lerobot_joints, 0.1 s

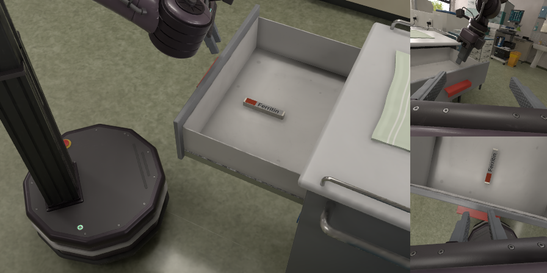R joints 63 43 -88 113 -80 -42 3, 426 -160 936, 30 -9 -95, -43 -90 -5, 30. L joints 39 59 -81 95 -17 53 -142, 382 70 993, -8 -99 -7, -99 7 10, 110. Torso joints 851. Camera 133 -1082 1834, 16 58 -80, 95 -30 -3
{"right_j1.pos": 63.4, "right_j2.pos": 43.2, "right_j3.pos": -87.9, "right_j4.pos": 112.8, "right_j5.pos": -79.8, "right_j6.pos": -42.2, "right_j7.pos": 2.6, "right_grip.pos": 27, "left_j1.pos": 39.4, "left_j2.pos": 58.8, "left_j3.pos": -81.4, "left_j4.pos": 95.2, "left_j5.pos": -17.5, "left_j6.pos": 53.1, "left_j7.pos": -141.6, "left_grip.pos": 100, "t1.pos": 850.6}

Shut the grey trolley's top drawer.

{"right_j1.pos": 65.7, "right_j2.pos": 36.6, "right_j3.pos": -98.0, "right_j4.pos": 118.2, "right_j5.pos": -81.5, "right_j6.pos": -51.9, "right_j7.pos": 11.5, "right_grip.pos": 27, "left_j1.pos": 39.4, "left_j2.pos": 59.0, "left_j3.pos": -81.2, "left_j4.pos": 95.4, "left_j5.pos": -17.5, "left_j6.pos": 53.0, "left_j7.pos": -141.4, "left_grip.pos": 100, "t1.pos": 848.8}
